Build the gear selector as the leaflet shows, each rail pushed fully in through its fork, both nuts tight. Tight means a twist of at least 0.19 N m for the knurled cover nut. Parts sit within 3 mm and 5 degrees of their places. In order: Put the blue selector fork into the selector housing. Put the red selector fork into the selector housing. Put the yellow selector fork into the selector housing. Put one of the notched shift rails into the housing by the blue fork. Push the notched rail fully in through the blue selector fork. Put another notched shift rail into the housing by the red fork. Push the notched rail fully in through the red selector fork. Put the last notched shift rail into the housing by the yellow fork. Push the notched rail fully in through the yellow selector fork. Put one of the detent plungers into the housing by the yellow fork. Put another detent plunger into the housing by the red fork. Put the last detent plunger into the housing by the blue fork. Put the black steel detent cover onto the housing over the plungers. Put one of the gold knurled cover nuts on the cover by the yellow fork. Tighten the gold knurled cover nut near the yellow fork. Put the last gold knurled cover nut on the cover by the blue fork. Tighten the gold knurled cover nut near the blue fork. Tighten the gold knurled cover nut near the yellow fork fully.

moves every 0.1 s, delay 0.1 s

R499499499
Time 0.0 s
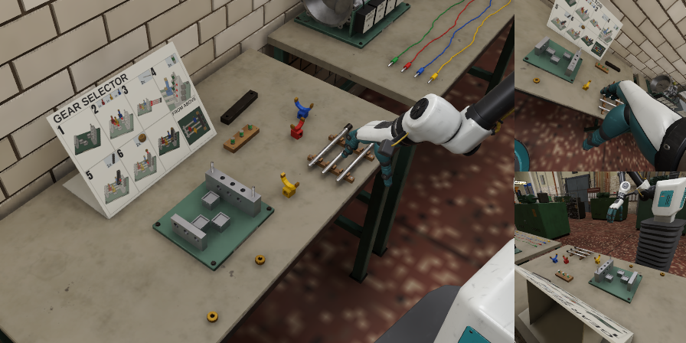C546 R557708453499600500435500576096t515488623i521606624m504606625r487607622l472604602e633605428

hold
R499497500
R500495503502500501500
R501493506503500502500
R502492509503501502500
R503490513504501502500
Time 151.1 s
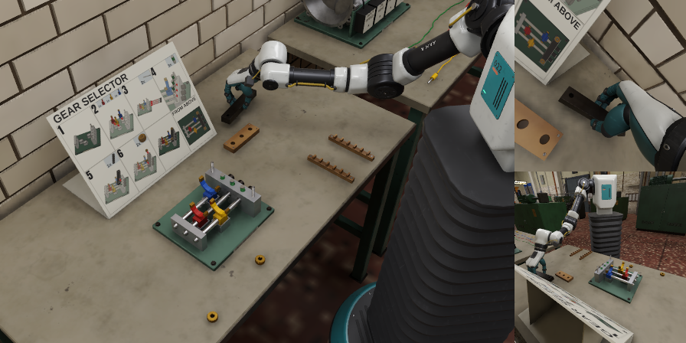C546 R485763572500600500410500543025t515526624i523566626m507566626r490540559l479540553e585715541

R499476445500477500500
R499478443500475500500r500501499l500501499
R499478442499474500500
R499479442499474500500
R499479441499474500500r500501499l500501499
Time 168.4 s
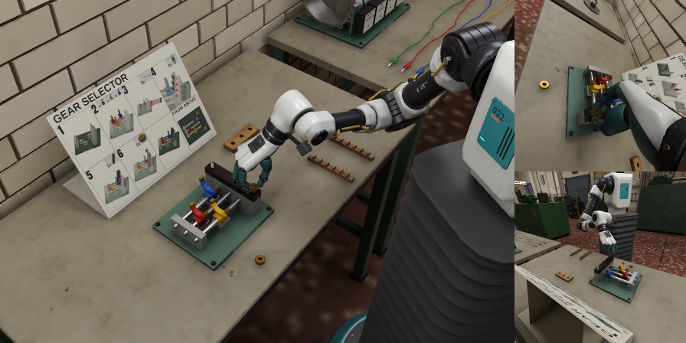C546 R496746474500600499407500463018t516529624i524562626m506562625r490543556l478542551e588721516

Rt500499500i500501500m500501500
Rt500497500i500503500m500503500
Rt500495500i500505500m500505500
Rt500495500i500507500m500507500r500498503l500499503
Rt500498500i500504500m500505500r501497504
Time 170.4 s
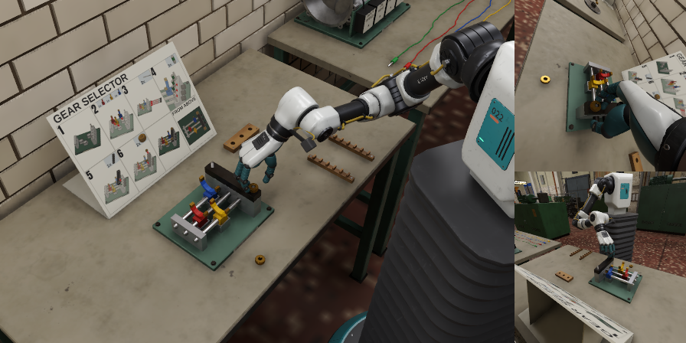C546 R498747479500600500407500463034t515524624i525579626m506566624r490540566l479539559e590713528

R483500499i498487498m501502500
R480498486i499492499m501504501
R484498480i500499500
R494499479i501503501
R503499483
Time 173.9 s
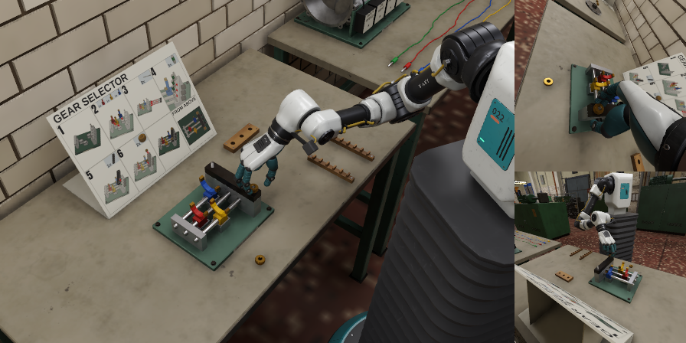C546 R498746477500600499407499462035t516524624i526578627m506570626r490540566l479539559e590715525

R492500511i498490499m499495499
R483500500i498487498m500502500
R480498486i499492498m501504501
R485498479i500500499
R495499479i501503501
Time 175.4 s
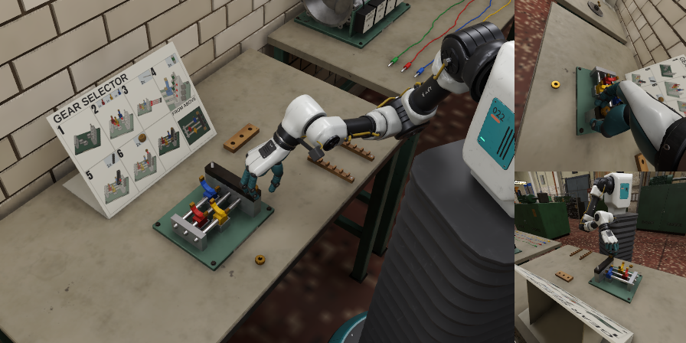C546 R502747471500600499407499462033t516525624i524569626m509576627r490540566l479539559e592722515

R491500522m498492498
R495500523m497488497
R498500520i498496499m498488497
R492501511i497490498m499495498
R483500500i497487498m500501501
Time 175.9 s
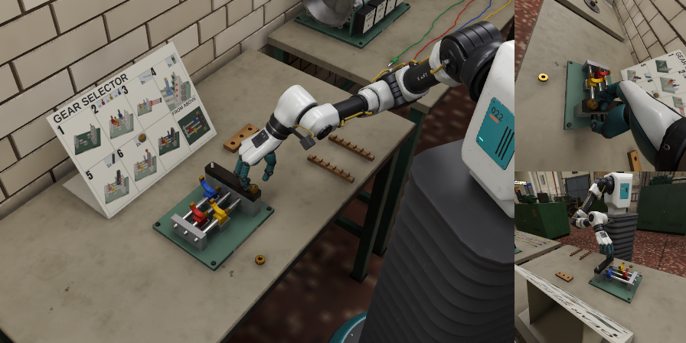C546 R497747480500600500407500463030t515524624i524573626m506566624r490540566l479539559e589713528

R480498487i499492498m501503501
R484498480i500499500m501503501
R491499484i501503500
Ri501503501
Rt503503500
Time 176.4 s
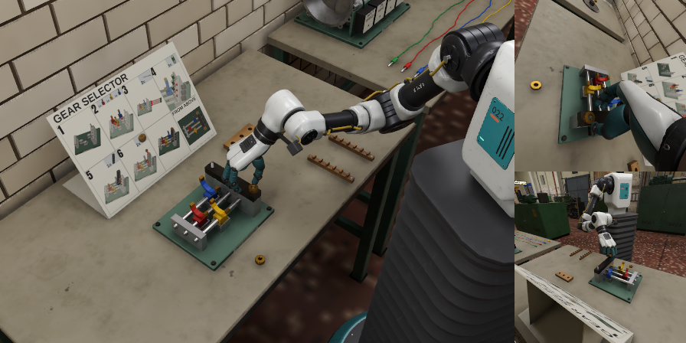C546 R491747475500600500407500463033t512520624i524569625m507569625r490540566l479539559e584721514

Rt504505500
Rt504506500
R502499495
R505499490t504506500
R507499485
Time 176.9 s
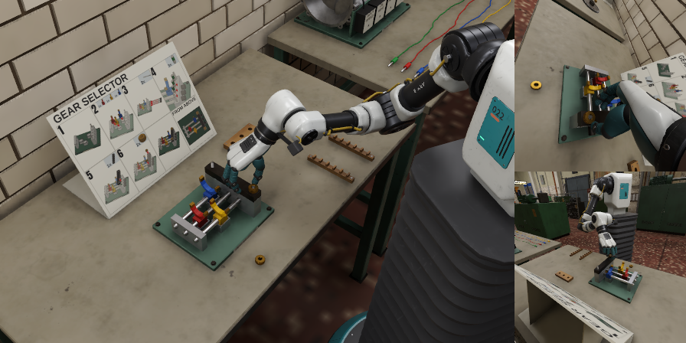C546 R492747474500600500407500463032t510522624i524569625m507569625r490540566l479539559e584722513

R506499481t508507499
R508499480t511509499
R514498483t512513499
R520499494t506511498
R524500506t498500500
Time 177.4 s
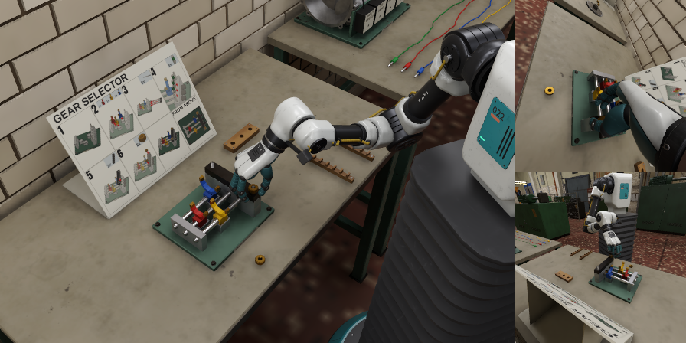C546 R498747467500600500407500463024t520530624i524569625m507569625r490540566l479539559e590726505

R517499513t495495500
R504499513
R494499514
R490500520m498494499
R492500524m497490498
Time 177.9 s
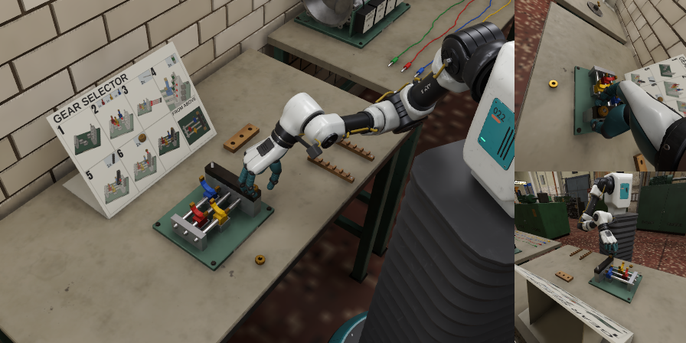C546 R500747474500600499407499462034t515525624i524570625m508578627r490540566l479539559e591719520

R498500522m497487497
R496500516t500500501i497493499m498490497
R487500506i497488499m500499500
R481499493i498488498m501503501
R482499482i500497499m501504501
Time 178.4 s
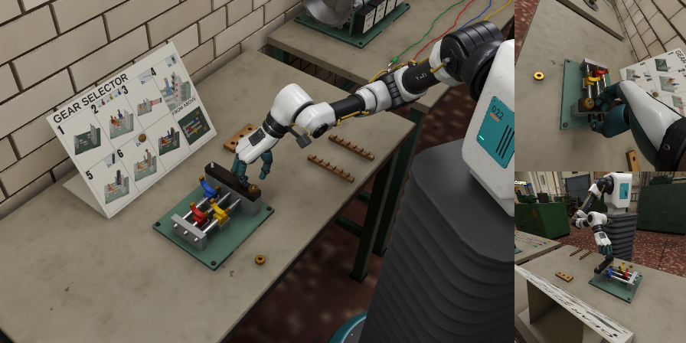C546 R494747480500600500407500463028t515525625i523567625m506567625r490540566l479539559e587716524

R489499478i500501500
R499499481i501503501
R505498484
R506498482t506504499
R509498482t509506499
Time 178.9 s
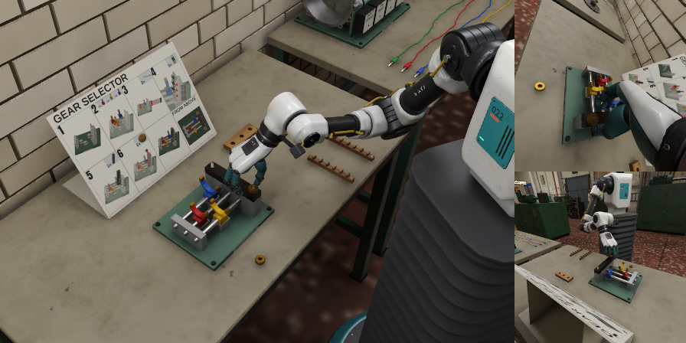C546 R493747472500600500407500463037t508517625i524569626m506569625r490540566l479539559e585724509

R515498484t510510499
R520499493t507510499
R524500505t500502500
R517499512t498499500
R505499513
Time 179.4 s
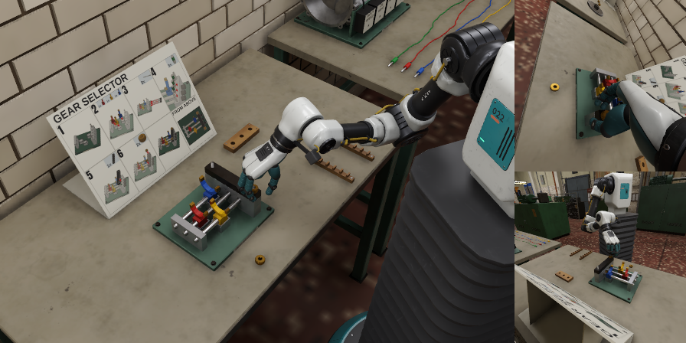C546 R502747470500600500407500463029t517526624i524569626m507572626r490540566l479539559e593724512

R494499515
R490500521m498494499
R492500524t499499501m497490498
R498500522m498487497
R496500516t499500500i497492499m499491497
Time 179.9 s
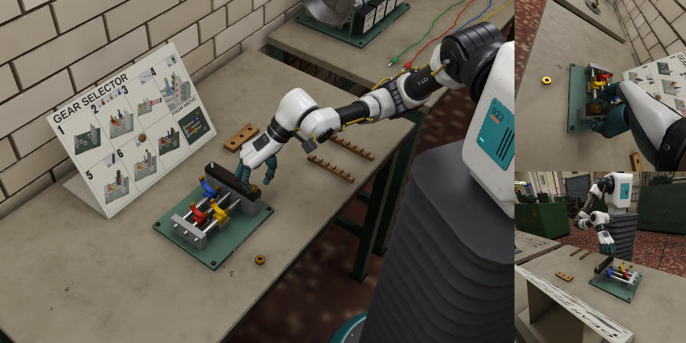C546 R498747478500600499407499462035t515524625i526579627m506568625r490540566l479539559e590714527

R487500506i496487498m500499500
R481499493i498488498m501503501
R481499482i500497499
R489499478i501502500
R499498481i501503501m500501500
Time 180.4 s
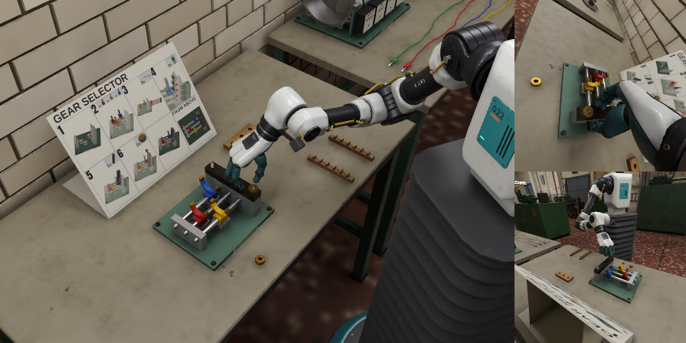C546 R491747475500600500407500463029t513523624i523567625m506569625r490540566l479539559e584721515

R506498484t502501500
R506498482t507503500
R509498482t511505500
R516498483t514508500
R514499492500496500500t511511499
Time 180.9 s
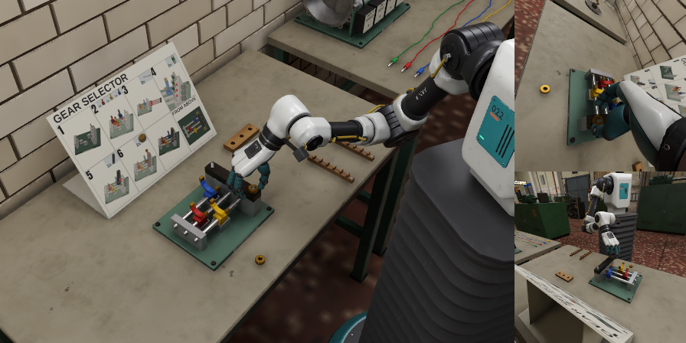C546 R497747467500600500407500462030t518524624i524569626m506569625r490540566l479539559e588726505

R505500505500489500500t501503500
R496499514500484500500t497499500
R494500514500482500500
R495500509500485500500t497498500
hold
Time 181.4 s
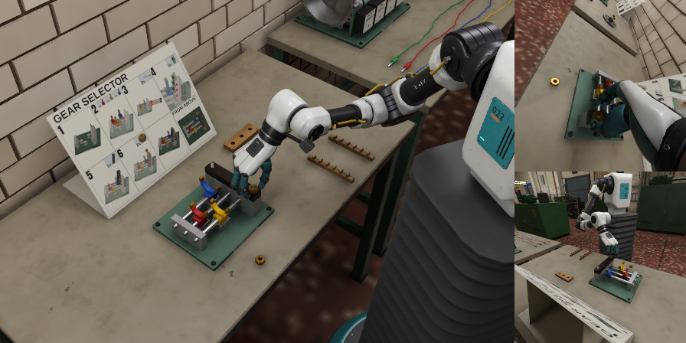C546 R495747473500600500419500441030t516524624i524569626m506569625r490540566l479539559e585717521

hold
hold
hold
Rt500501500
hold
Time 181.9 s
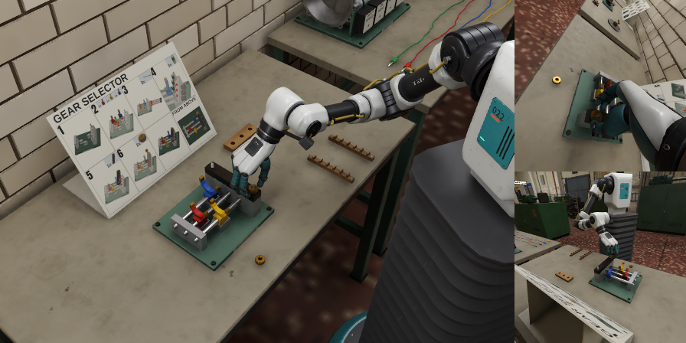C546 R495747473500600500420500440031t515523624i524569626m506569625r490540566l479539559e584716521

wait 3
Rt501501500
R500499498
hold
hold
Rt500502501
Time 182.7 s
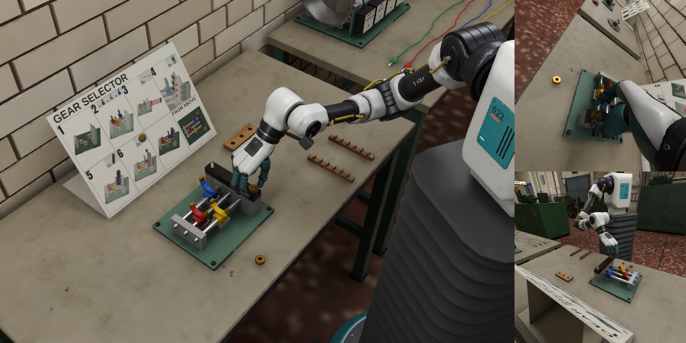C546 R495747473500600500420500440030t515524624i524569626m506569625r490540566l479539559e584717521

hold
Rt500502500
Rt500501499i500494500m500495500
hold
Ri500494499m500495500
Ri500494500m500495500
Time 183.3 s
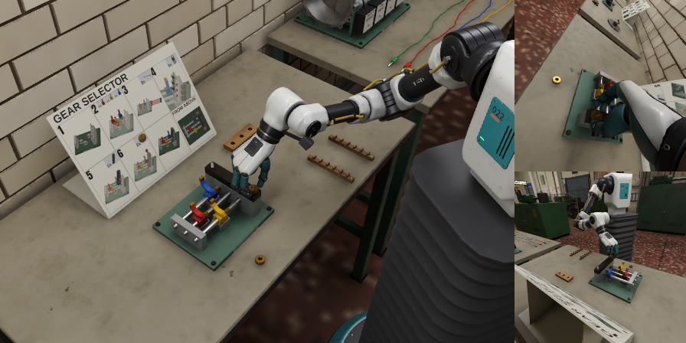C546 R495747473500600500420500440025t515524624i524563625m506564625r490540566l479539559e584717521

Rt500501500i500495500m500495500
Ri500495500m500495500
Ri500494500m500495500
Ri500494500m500500499
R500499499t501512498i499496498m500496498
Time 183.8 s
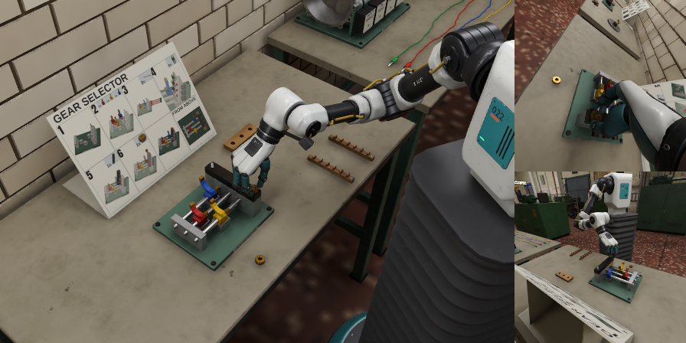C546 R495747472500600500420500440020t515523625i525556626m506559626r490540566l479539559e584717521

Rt503530491i497489495m499488494r500500498l500500498
Rt504536486i496486492m499484492r500500497
Rt504536485i496484493m499484492r500500497l501500497
R499498499500503500500t504539482i496482491m499482490r500500497
R498498499500508500500t505542479i496480490m498480489r500500497l501501498
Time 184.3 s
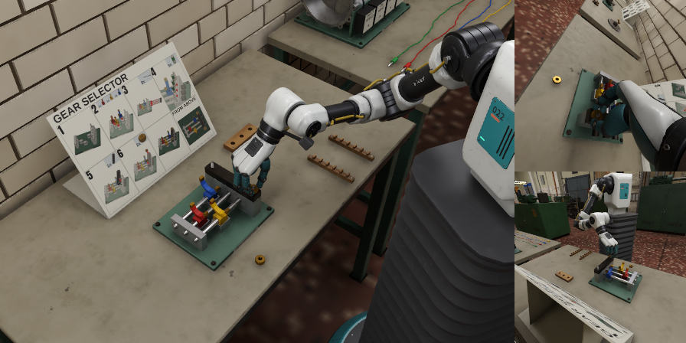C546 R495747473500600500419500441015t515527624i525556625m506559625r490540562l479539556e584717521

R498498498500511500500t505544478i494479490m499479488r500500497l500500498
R498498498500510500500r500500497l500500498
R498498499500509500500l500500498
R498498499500509501500t507544477i495481490r500501497l500501498
R498498499501509501500
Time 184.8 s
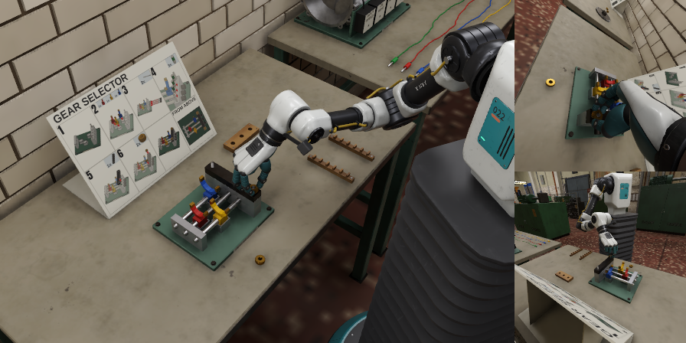C546 R495747472500600500411500455015t513527624i524555625m505558625r490540558l479540553e587721516

R498498500501508500500
R497498500500508500500t509544478i496479489r500501499l500501499
R497498500500508500500
R497498500500509500500
R497498500501509500500i494481491r499501499
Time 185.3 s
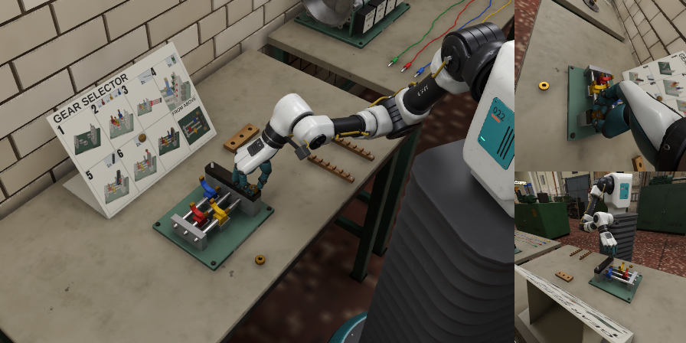C546 R495748473501600499405500468014t513527624i526554624m505559625r490542557l478541551e588724511

R498498499501508501500
R498498500501508501500
R498498500500508500500
R497498501500509500500
R497498501500508500500
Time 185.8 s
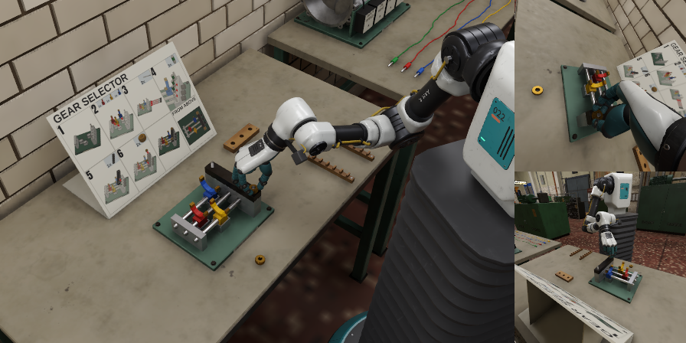C546 R495747473500600499402500481014t512527624i525554625m505559625r490542556l478542551e589726505

R498498501501507500500t511544478i494482490r500501500l500500499
R498498501501505500500
hold
R498498499500502501500
R498498499
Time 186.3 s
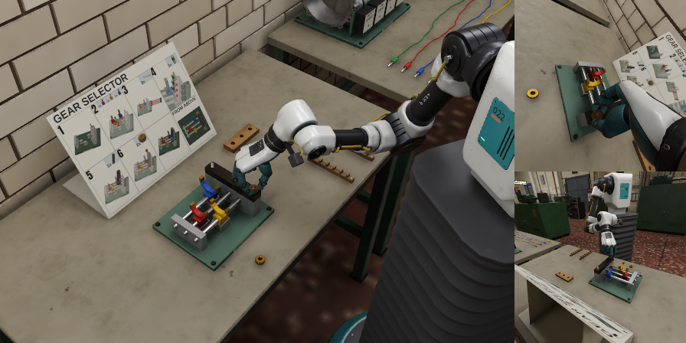C546 R495748473500600500401500488013t513527624i527553624m505558625r490543556l478542551e589728502

Rt511544477i492482490m500479488
Rt509536485i493485492m500483491
Rt503513497i497495498m500494498
Rt500499500i501501500m501501500
Rt500497500i500503500m502505501
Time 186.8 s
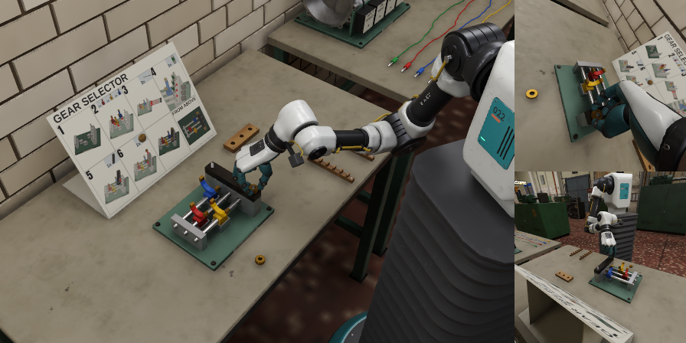C546 R495747473500600500401500488016t513526624i527555625m504558625r490543556l478542551e589728502

Rt500496499i501504499m501506500
Rt502494500i501515500m501511500r500498503l501499503
Rt502496500i499514501m502508500r500498506l500499503
Rt502500500i497509501r500499504l501498506
Rt501504501i496502501r500500502l500499503
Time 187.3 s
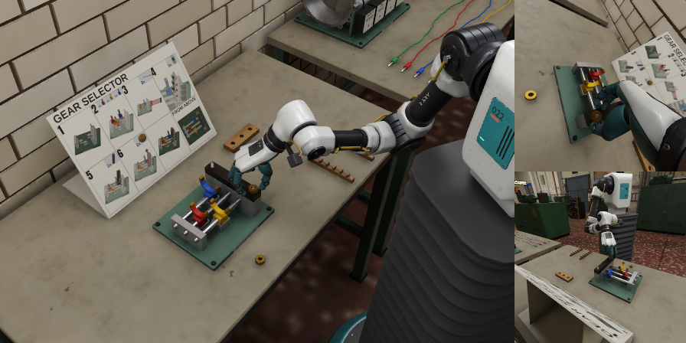C546 R495747473500600500401500489035t514520624i527569625m506569625r490541561l478540554e589728501

R502498499t501504500r500500502
R504498500500498500500i498500500l500500502
R504499500500492500500r500500502
R503499499500484500500r500500502
R502499499500477500500r500500502l501500502
